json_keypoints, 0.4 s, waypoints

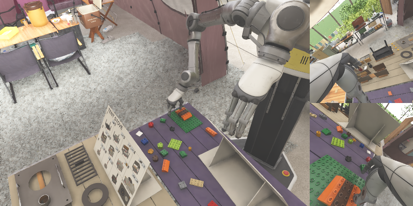R 297 -473 43, -1 0 -100, 97 -24 -1, 45, tips 12 9 134, 16 93 135, 7 47 79, -11 43 71. L 658 46 625, 0 0 -100, -100 0 0, 104, tips 9 10 133, 25 -112 135, 7 -113 135, -11 -113 131. Base. Camera 1090 192 1057, -51 -54 -67, -68 73 -7
{"right": {"points": [297.8, -473.0, 162.8, 265.8, -465.3, 43.0, 328.5, -481.0, 42.7], "thumb": [11.8, 9.0, 133.7], "index": [15.9, 92.9, 135.3], "middle": [6.7, 46.8, 79.5], "ring": [-10.6, 43.2, 70.9]}, "left": {"points": [658.0, 46.0, 745.3, 596.0, 46.1, 625.4, 719.7, 46.2, 625.3], "thumb": [8.8, 9.9, 133.1], "index": [24.9, -112.4, 134.9], "middle": [6.5, -112.6, 135.3], "ring": [-11.3, -113.2, 131.3]}, "base": [0.0, 0.0, 0.000]}

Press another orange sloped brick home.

{"right": {"points": [296.6, -472.1, 142.7, 264.7, -464.3, 22.8, 327.7, -480.2, 22.6], "thumb": [11.1, 9.3, 133.9], "index": [16.0, 92.8, 135.3], "middle": [6.7, 47.0, 79.2], "ring": [-10.6, 43.7, 70.5]}, "left": {"points": [659.3, 45.5, 744.4, 597.2, 45.7, 624.6, 720.9, 45.7, 624.3]}, "base": [-0.1, -0.1, 0.000]}
